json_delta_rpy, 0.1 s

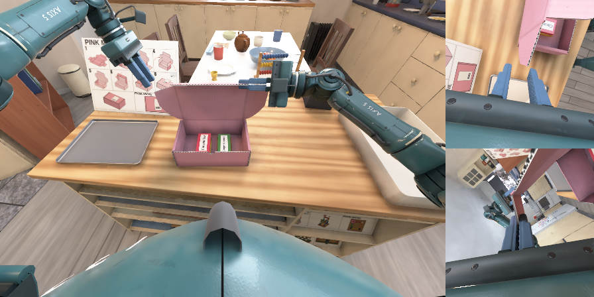R 549 -58 1050, 23 97 -10, -40 0 -92, 2. L 607 230 1034, -2 -37 -93, -100 2 2, 28. Base. Head 0 48. Camera 107 0 1274, 67 0 -74, 0 -100 0

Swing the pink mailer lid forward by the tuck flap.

{"right": {"position": {"x": -2.4, "y": 0.9, "z": -8.4}, "rotation": {"roll": 0.2, "pitch": -11.7, "yaw": -0.1}, "grip": 0.00}}
